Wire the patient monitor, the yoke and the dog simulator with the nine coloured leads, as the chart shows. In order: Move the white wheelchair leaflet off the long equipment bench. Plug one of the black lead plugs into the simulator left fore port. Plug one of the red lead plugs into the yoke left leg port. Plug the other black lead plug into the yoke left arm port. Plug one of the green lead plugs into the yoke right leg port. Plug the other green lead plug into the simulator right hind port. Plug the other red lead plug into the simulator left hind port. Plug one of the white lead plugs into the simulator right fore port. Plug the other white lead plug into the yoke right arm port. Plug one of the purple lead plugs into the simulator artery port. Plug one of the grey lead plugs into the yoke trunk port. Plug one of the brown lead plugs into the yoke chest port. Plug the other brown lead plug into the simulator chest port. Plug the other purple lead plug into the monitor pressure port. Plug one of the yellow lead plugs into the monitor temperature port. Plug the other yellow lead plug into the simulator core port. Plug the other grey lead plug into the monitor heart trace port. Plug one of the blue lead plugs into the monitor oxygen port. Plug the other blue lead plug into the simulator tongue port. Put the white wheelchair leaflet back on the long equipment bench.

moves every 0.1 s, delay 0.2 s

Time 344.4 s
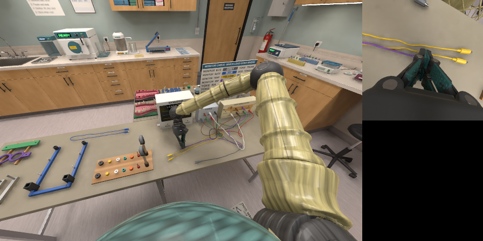C542 R505673374517590459407500462000e588551367 E484542

R501491500501498500540
R503492502505489502539
R505492503508480505500e507489495
R506493503509474506500e511489494
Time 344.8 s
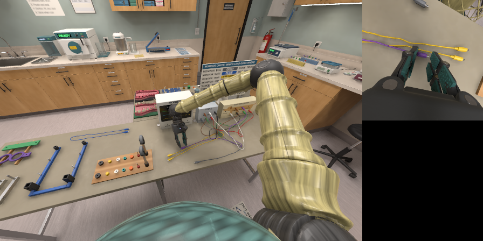C542 R505670375518590461409500459044e589548366 E484542

R507496504510471507500e513492494
R507497505509470509500
R507496504508470510500
R507496504507471511500e528499489
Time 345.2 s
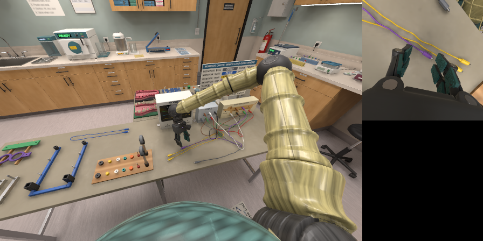C542 R508667377519596482432500427058e596544363 E484542

R506496504506471511500e533504488
R506497504504472511500e535506487
R506497503503474511500e532509487
R504497502501480509500e527508489
